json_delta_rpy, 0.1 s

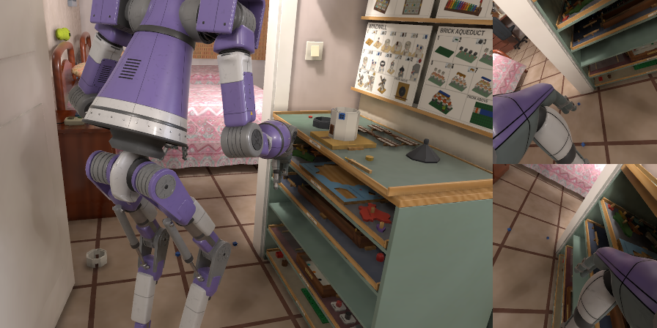R 349 -237 666, -16 -6 -98, 92 34 -17, 96, tips 15 -10 124, 23 105 125, 7 105 126, -10 40 66. L 349 233 667, -15 6 -99, -93 34 17, 96, tips 15 11 123, 23 -100 126, 6 -105 126, -10 -41 66. Base. Camera -915 -745 1235, 84 42 -35, 47 -88 5

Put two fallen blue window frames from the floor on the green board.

{"base": {"forward": -1.5, "left": 2.1, "turn_left": 2.1}}
